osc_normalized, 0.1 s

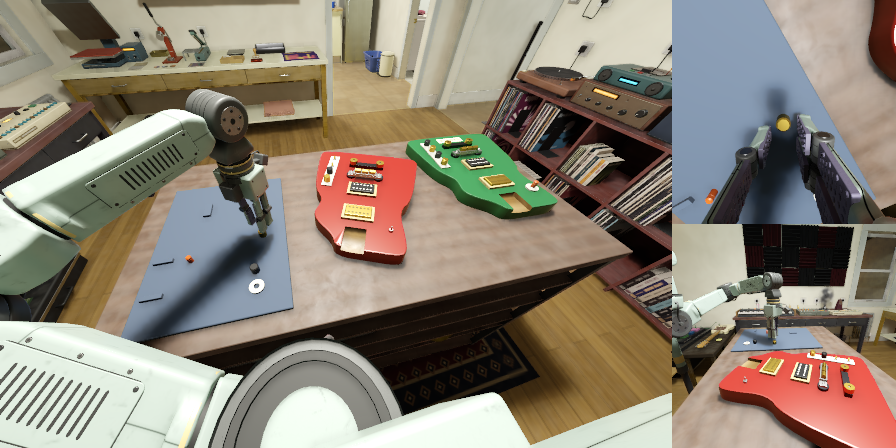R 639 76 68, 0 0 -100, -56 -83 0, 28. Base. Head -14 48. Camera 233 -19 466, 65 -16 -74, -24 -97 0

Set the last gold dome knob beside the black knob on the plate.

[0.000, 0.007, -0.013, 0.000, 0.000, 0.000, 0.53, 0.000, 0.000, 0.000, 0.000, 0.000]
